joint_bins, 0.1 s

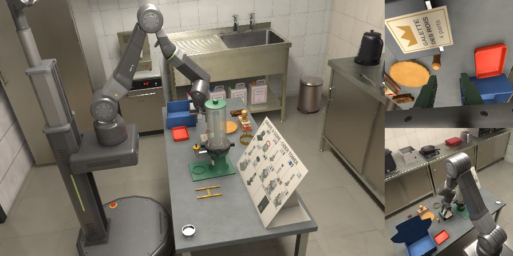R joints -4 43 96 37 43 -107, 501 70 143, 4 41 -91, -99 11 0, 38. Torso joints 465. Base. Camera 345 -1319 952, 6 85 -52, 99 -13 -8

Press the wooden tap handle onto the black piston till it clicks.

121 135 122 123 125 133 89 128 128 128 128
